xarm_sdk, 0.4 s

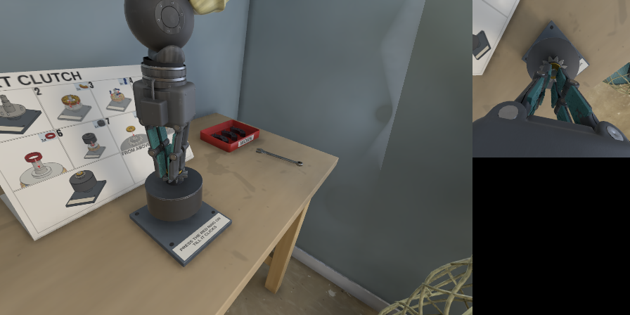R 840 -283 150, 0 0 -100, -93 36 0, 12. Camera 804 76 375, -20 -84 -50, -98 18 10
arm.set_servo_cartesian([840.1, -282.6, 149.6, 179.8, 0.0, -111.2])
arm.set_gripper_position(91)

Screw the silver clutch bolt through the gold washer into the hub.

arm.set_servo_cartesian([847.4, -290.2, 149.1, 180.3, -0.4, -162.9])
arm.set_gripper_position(70)
